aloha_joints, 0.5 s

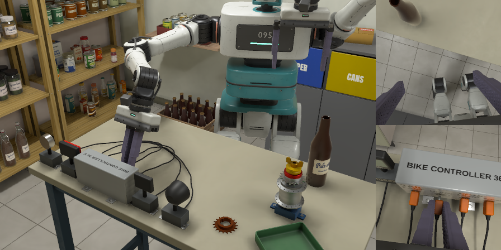R joints 84 42 -78 67 -116 79 -130, 674 -372 51, 39 -18 -91, -42 -91 0, 14. L joints 139 21 -111 82 -45 97 -125, 430 97 292, 0 0 -100, 0 -100 0, 128. Torso joints 243. Base. Camera 1623 -31 735, -86 -15 -49, -16 99 -1
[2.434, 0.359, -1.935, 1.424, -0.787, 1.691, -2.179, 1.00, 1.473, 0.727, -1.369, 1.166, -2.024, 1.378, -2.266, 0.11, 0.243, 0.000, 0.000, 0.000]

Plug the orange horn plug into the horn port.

[2.430, 0.354, -1.936, 1.417, -0.788, 1.692, -2.182, 1.00, 1.479, 0.675, -1.368, 1.043, -2.018, 1.349, -2.333, 0.00, 0.243, 0.000, 0.000, 0.000]
